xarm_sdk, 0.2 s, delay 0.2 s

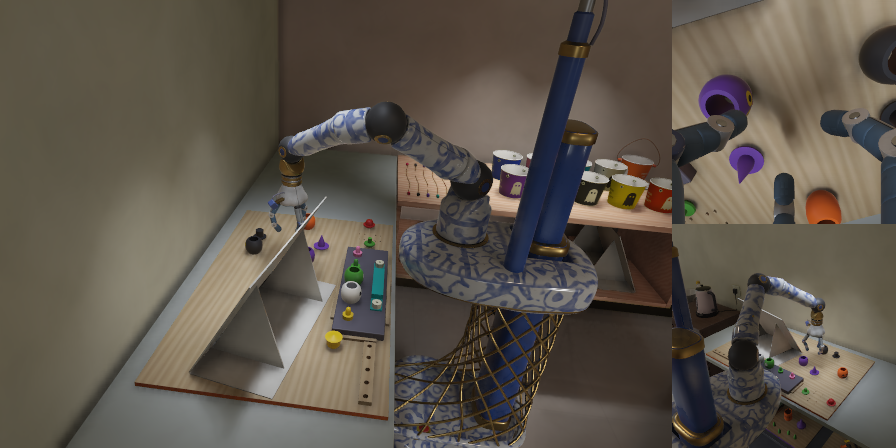R 556 -4 103, -2 0 -100, 58 -82 -1, 64, tips 0 -40 146, 34 20 146, -34 20 146. Base. Camera 309 1219 787, 8 -88 -47, -99 -12 6
arm.set_servo_cartesian([556.0, -4.0, 103.2, -179.6, 1.0, 35.2])
arm.set_gripper_position(382)
arm.move_thumb(0.0, -40.2, 146.3)
arm.move_index(34.4, 20.3, 146.1)
arm.move_middle(-34.3, 20.0, 146.4)
base.move(0.0, 0.0, 0.0)

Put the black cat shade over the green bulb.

arm.set_servo_cartesian([612.8, 0.5, 100.8, -179.8, 0.9, 5.5])
arm.set_gripper_position(385)
arm.move_thumb(0.0, -40.1, 146.3)
arm.move_index(34.6, 20.5, 146.1)
arm.move_middle(-34.6, 20.1, 146.4)
base.move(0.1, 0.0, 0.0)
